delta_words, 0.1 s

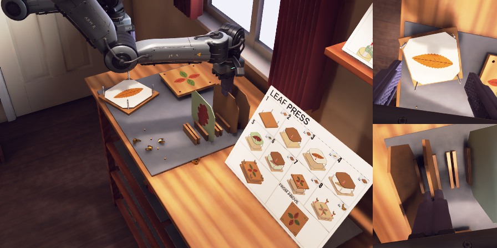R 141 860 1179, 0 100 0, -88 0 -48, 3. L -245 820 1390, 0 100 0, 88 0 47, 94. Base. Camera 1024, 0 65 76, 100 -1 0

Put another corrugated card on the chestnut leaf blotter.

R up 5 close 3 B500500500
